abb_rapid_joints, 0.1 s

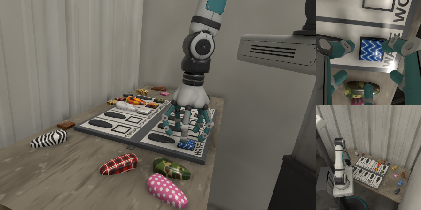R joints -84 42 127 0 11 -103, 100 382 68, 0 0 -100, -99 -13 0, 80, tips 0 -48 147, 44 -14 147, 28 39 147, -28 39 147, -44 -15 146. Torso joints 866. Base. Camera -426 639 330, 91 -28 -31, -26 -96 9
MoveAbsJ [-84.0,41.9,126.7,-0.2,11.5,-103.0], vmax, fine, tool0;
g_MoveTo 79.6;
Set_thumb [0.0,-47.8,146.8];
Set_index [44.3,-14.4,146.7];
Set_middle [28.1,38.9,146.8];
Set_ring [-27.9,38.5,146.7];
Set_little [-44.4,-14.7,146.3];
Set_torso [865.5];
Set_base [0.0,0.0,0.0];

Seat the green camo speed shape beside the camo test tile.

MoveAbsJ [-86.3,42.4,124.2,0.0,13.4,-83.2], vmax, fine, tool0;
g_MoveTo 89.3;
Set_thumb [0.0,-52.4,146.8];
Set_index [49.6,-16.2,146.6];
Set_middle [30.8,42.3,146.7];
Set_ring [-30.8,42.2,146.6];
Set_little [-49.7,-16.1,146.3];
